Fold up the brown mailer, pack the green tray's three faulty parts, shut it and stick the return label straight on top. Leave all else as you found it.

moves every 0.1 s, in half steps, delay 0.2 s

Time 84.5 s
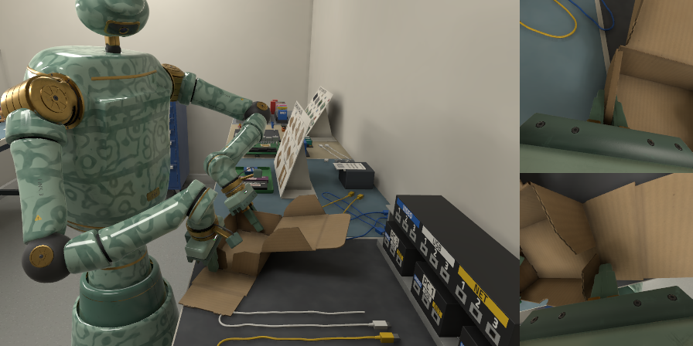C520 R475632443509595530468531410000e407598402 L503631488557580479466500406009e501560562

R500500522
R499500503501500502500 L504524502501500497500
R500500500
hold
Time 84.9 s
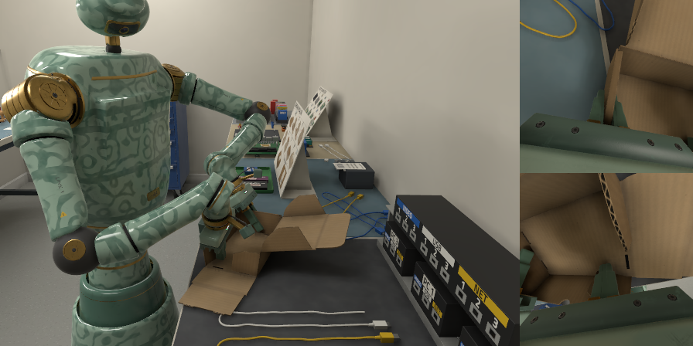C520 R475632453501595532468531410000e412598406 L503631488557580479466499406009e501560562

hold
hold
hold
R504502500
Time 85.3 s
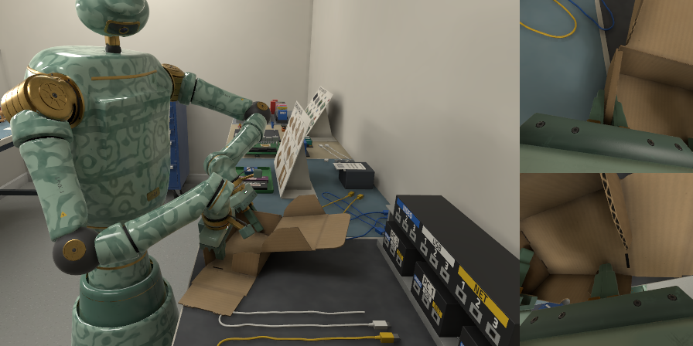C520 R475632453501595532468531410000e412598406 L503631488557580479466500406009e501560561

hold
L504524502
hold
hold
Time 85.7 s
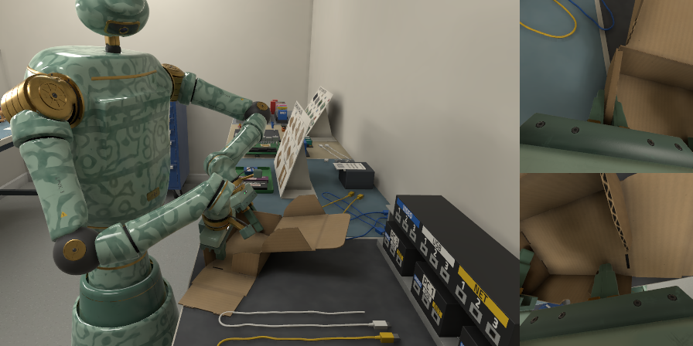C520 R475632453501595532468531410000e412598406 L503631488557580479466500406009e501560561

hold
R505500459
R506500420 L504526502
R494498402494502499500e472484456
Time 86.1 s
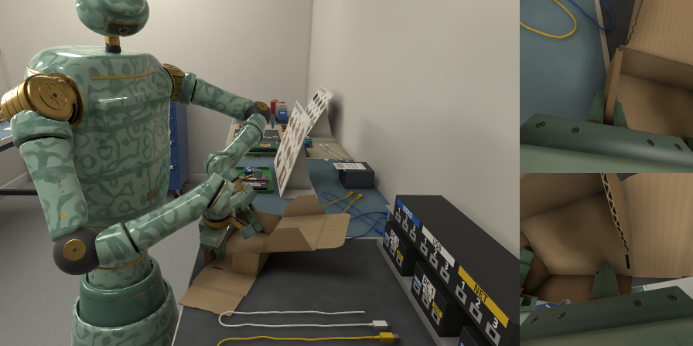C520 R475632453501595532468531410000e412597404 L503631488557580479466500406009e501560561

R485498403487502499500e467484457
R486494404479502497500e475478457
R494492402473502498500e482476461
R494494402471502499500
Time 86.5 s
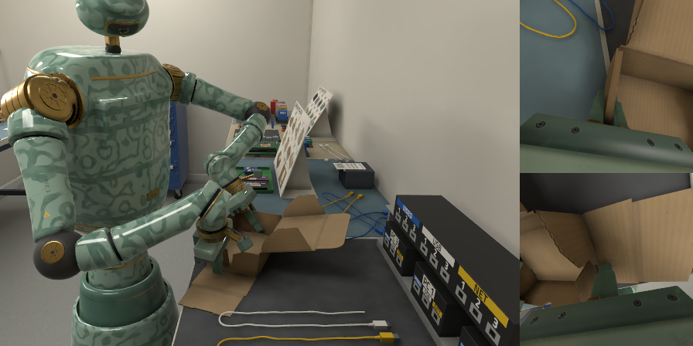C520 R474631432502596527467526409000e406593395 L503631488557580479466500406009e501560561

R488496400473502503500
R478498403476502503500
R473502410480500506500e470480472
R482502445489500505500e481492486
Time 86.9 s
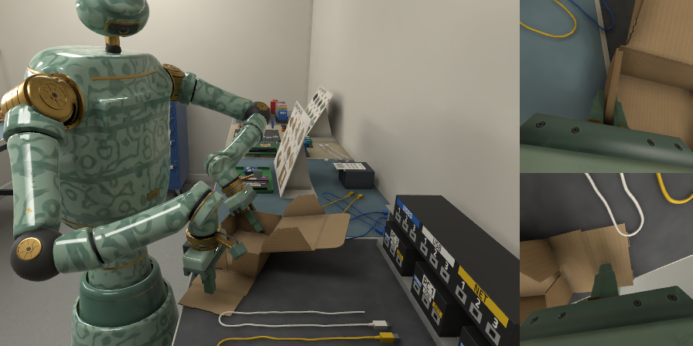C520 R471630411503600507466508406000e401587387 L503631488557580479466500406009e501560561

hold
R502502499
hold
hold
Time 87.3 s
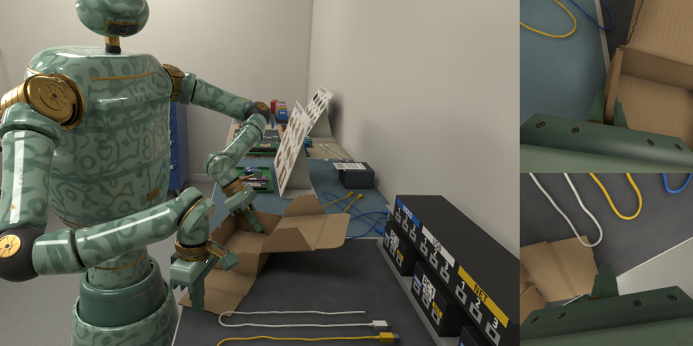C520 R468630401501600500466500406000e399586385 L503631488557580479466500406009e501560561

hold
hold
hold
hold
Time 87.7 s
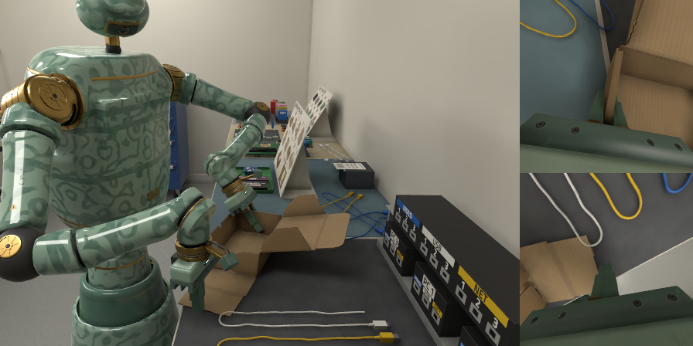C520 R468630402500600500466500406000e399586385 L503631488557580479466500406009e501560561

hold
hold
hold
hold
